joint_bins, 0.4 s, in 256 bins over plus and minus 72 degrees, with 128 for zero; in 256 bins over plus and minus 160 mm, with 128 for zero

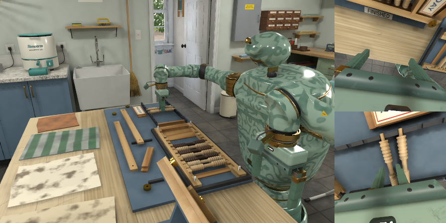R joints 98 92 -79 107 -128 118 -25, 404 -512 923, 0 0 -100, 0 -100 0, 30. L joints 126 76 -87 115 163 -142 98, 415 378 1040, 0 0 -100, 0 -100 0, 110. Torso joints 222. Base. Camera 803 748 1420, -30 -88 -37, -94 33 -1

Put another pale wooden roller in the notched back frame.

126 129 126 129 129 123 131 70 128 128 128 128 128 128 128 255 128 128 128 128
